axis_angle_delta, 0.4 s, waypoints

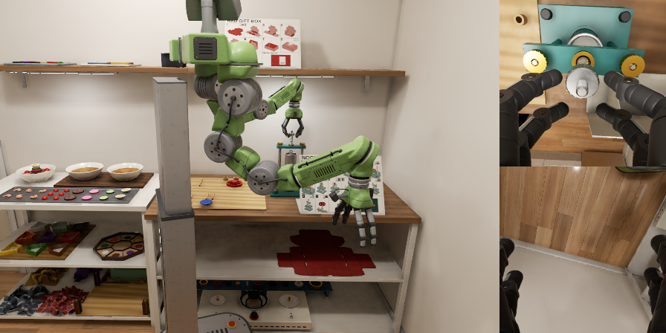R 378 -423 1014, 0 0 -100, 0 100 0, 126, tips 18 -74 147, 18 74 147, -18 74 147, -18 -74 147. L 577 453 1121, -1 1 -100, 96 -29 -2, 39, tips 19 28 147, 18 -28 147, -18 -22 146, -18 22 146. Base. Camera -233 -1230 1522, 31 90 -30, 95 -32 1

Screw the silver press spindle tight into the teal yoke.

right position: 0.1 0.0 0.0
left position: 1.8 0.3 0.0; rotation: 0.01 -0.01 1.00 54.8; gripper: 3.7; thumb: -0.1 -0.1 0.0; index: 0.0 0.1 0.0; middle: 0.0 -0.4 0.1; ring: 0.0 0.3 0.1
base: 0.0 0.0 0.0
